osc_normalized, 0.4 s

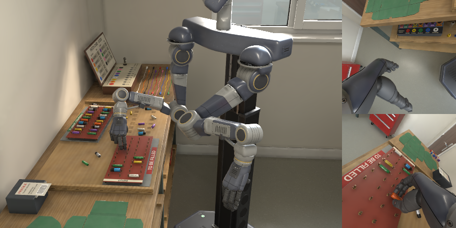R 403 -250 60, 0 0 -100, 66 75 0, 11, tips 15 32 125, 24 59 125, 7 56 125, -10 42 59, -22 41 53. L 342 380 134, -42 0 -91, -91 0 42, 96, tips 15 12 123, 21 -106 124, 4 -106 125, -13 -107 122, -28 -104 102. Base. Camera 1194 1031 965, -58 -68 -44, -76 65 -1

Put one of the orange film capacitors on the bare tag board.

[0.002, 0.003, -0.049, 0.000, 0.000, 0.000, 1.00, -0.007, -0.001, 0.000, 0.000, 0.000, 0.000, 0.000, 0.000, 0.000, 0.000, 0.000, 0.000, 0.000, 0.000, 0.000, 0.000, 0.000, 0.000, 0.000, 0.000, 0.000, -1.00, 0.000, 0.000, 0.000, 0.000, 0.000, 0.000, 0.000, 0.000, 0.000, 0.000, 0.000, 0.000, 0.000, 0.000, 0.000, 0.000, 0.000, 0.000]
